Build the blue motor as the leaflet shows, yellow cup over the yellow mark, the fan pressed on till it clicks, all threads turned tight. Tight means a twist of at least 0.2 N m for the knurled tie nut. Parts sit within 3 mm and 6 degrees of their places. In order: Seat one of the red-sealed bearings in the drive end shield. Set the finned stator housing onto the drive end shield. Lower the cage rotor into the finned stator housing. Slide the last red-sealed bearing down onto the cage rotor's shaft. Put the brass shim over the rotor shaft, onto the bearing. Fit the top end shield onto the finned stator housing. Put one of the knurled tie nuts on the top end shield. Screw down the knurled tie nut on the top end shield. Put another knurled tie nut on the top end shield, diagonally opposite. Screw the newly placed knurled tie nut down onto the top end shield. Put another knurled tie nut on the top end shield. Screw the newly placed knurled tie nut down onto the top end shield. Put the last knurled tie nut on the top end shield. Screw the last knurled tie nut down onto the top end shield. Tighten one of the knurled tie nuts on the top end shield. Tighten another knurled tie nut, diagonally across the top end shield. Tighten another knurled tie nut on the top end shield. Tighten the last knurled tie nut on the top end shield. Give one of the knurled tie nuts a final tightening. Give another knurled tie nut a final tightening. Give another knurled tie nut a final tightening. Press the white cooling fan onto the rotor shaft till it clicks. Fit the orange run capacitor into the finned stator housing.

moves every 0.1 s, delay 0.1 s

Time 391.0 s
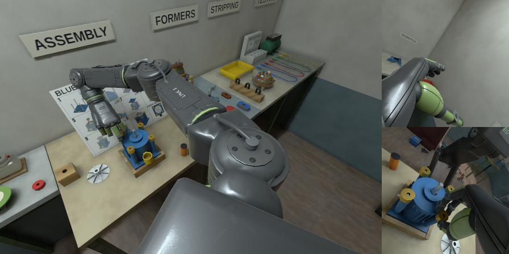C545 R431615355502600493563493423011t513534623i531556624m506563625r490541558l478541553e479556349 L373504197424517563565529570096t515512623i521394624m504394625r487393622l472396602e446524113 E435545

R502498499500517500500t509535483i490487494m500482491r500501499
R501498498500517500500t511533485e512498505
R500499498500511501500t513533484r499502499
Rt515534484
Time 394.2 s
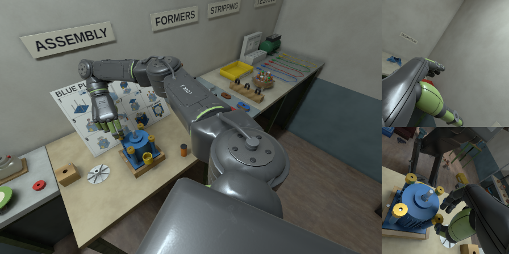C545 R431610355502600491542491410030t517525624i523570625m506570625r490539564l478540558e484555353 L373505197424517563565529570096t515512623i521394624m504394625r487393622l472396602e445524114 E435545

Rt499499501r500501501l501500501
R502499499r500501501
R502501499501496500500r500501501l500499501
R501504499501492500500r500500501l500499501
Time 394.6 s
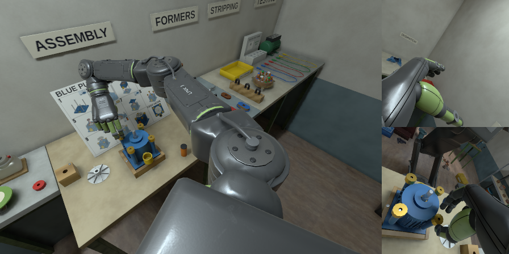C545 R431610355502600491542491410032t515523625i524570625m507570625r490540565l479540559e484555353 L373505197424517563565529570096t515512623i521394624m504394625r487393622l472396602e445524114 E435545

R500508499500487501500r500500501
R500510498500484501500
R501508498500486501500
R501505499501490500500
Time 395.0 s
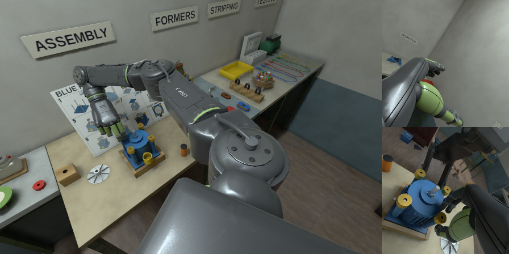C545 R431614354502600492559492420031t515524625i524570625m507570625r490540566l478539560e480556351 L373505197424517563565529570096t515512623i521394624m504394625r487393622l472396602e445524114 E435545

R502502500501495500500
R502500499500498500500
hold
hold
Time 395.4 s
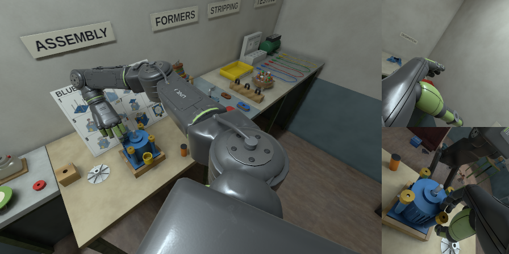C545 R432615354503600493565493424031t515524625i524570625m507570625r490540566l478539560e479557350 L373505197424517563565529570096t515512623i521394624m504394625r487393622l472396602e445524114 E435545

Rt500507500i500494500m500494500
Rt500506499i500496500m500497500
R501499500t502524492i499488497m499489496r500501498l501500498
Rt499500500i500495500m500495500r500501500l501500500
Ri500499501
